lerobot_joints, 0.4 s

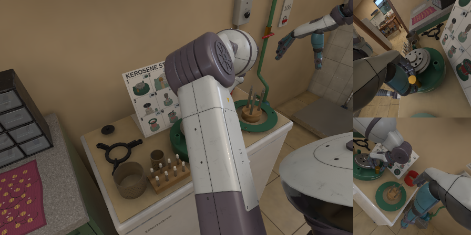R joints 37 104 31 111 110 -76 9, 595 -438 323, -1 0 -100, 94 34 -1, 119, tips 21 -14 152, 30 130 154, 6 130 155. L joints 165 -12 -128 74 139 -104 172, 679 -149 131, 0 1 -100, 36 -93 -1, 29, tips 22 -33 154, 34 -82 155, 9 -82 155. Torso joints 273. Camera 143 308 720, 68 -33 -66, -48 -88 -5
{"right_j1.pos": 36.9, "right_j2.pos": 104.0, "right_j3.pos": 30.6, "right_j4.pos": 111.0, "right_j5.pos": 110.0, "right_j6.pos": -76.3, "right_j7.pos": 9.4, "right_grip.pos": 100, "right_thumb_x.pos": 21.3, "right_thumb_y.pos": -13.6, "right_thumb_z.pos": 151.9, "right_index_x.pos": 30.0, "right_index_y.pos": 129.6, "right_index_z.pos": 153.6, "right_middle_x.pos": 5.7, "right_middle_y.pos": 130.3, "right_middle_z.pos": 154.5, "left_j1.pos": 165.1, "left_j2.pos": -11.9, "left_j3.pos": -128.1, "left_j4.pos": 74.2, "left_j5.pos": 138.8, "left_j6.pos": -103.6, "left_j7.pos": 172.0, "left_grip.pos": 24, "left_thumb_x.pos": 21.6, "left_thumb_y.pos": -32.6, "left_thumb_z.pos": 154.0, "left_index_x.pos": 33.9, "left_index_y.pos": -81.7, "left_index_z.pos": 154.8, "left_middle_x.pos": 9.5, "left_middle_y.pos": -81.7, "left_middle_z.pos": 155.0, "t1.pos": 272.7}

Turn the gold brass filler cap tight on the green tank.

{"right_j1.pos": 36.8, "right_j2.pos": 104.1, "right_j3.pos": 30.6, "right_j4.pos": 111.1, "right_j5.pos": 110.0, "right_j6.pos": -76.2, "right_j7.pos": 9.5, "right_grip.pos": 100, "right_thumb_x.pos": 21.2, "right_thumb_y.pos": -13.5, "right_thumb_z.pos": 151.9, "right_index_x.pos": 30.0, "right_index_y.pos": 129.5, "right_index_z.pos": 153.6, "right_middle_x.pos": 5.7, "right_middle_y.pos": 130.2, "right_middle_z.pos": 154.5, "left_j1.pos": 161.5, "left_j2.pos": -7.2, "left_j3.pos": -118.6, "left_j4.pos": 80.9, "left_j5.pos": 121.5, "left_j6.pos": -105.0, "left_j7.pos": 162.3, "left_grip.pos": 10, "left_thumb_x.pos": 22.5, "left_thumb_y.pos": -45.2, "left_thumb_z.pos": 150.8, "left_index_x.pos": 33.0, "left_index_y.pos": -77.1, "left_index_z.pos": 153.1, "left_middle_x.pos": 8.5, "left_middle_y.pos": -76.0, "left_middle_z.pos": 152.3, "t1.pos": 273.5}
